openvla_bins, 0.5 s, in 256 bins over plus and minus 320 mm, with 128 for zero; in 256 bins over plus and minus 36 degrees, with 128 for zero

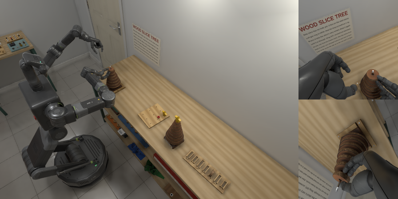R -354 -244 1578, 57 -60 55, 0 67 74, 19, tips 15 29 125, 24 64 125, 7 63 126, -10 43 56, -22 42 51. L -418 -400 1534, 24 85 47, -83 43 -37, 19, tips 15 -23 124, 15 -71 125, 6 -43 74, -10 -40 66, -22 -39 59. Base. Camera 1253, 0 -66 -75

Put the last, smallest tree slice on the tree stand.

122 126 114 131 126 137 49 128 129 128 128 128 128 128 128 128 128 127 131 128 127 130 128 128 128 128 128 128 52 128 128 128 128 128 128 128 128 128 128 128 128 128 128 128 128 128 128
